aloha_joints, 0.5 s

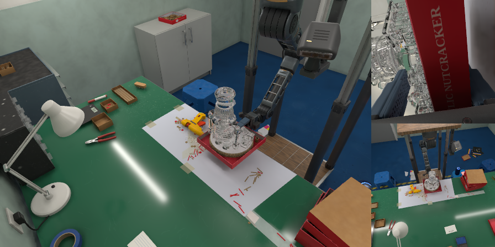R joints -10 -59 4 107 9 44 -94, 443 -34 93, 100 3 3, 3 -1 -100, 68. Torso joints 476. Camera 1151 501 930, -44 -61 -66, -76 65 -9
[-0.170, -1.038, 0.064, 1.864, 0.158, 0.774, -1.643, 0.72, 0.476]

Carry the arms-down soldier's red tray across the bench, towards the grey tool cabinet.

[-0.288, -0.893, 0.254, 1.879, 0.202, 0.612, -1.552, 0.31, 0.475]
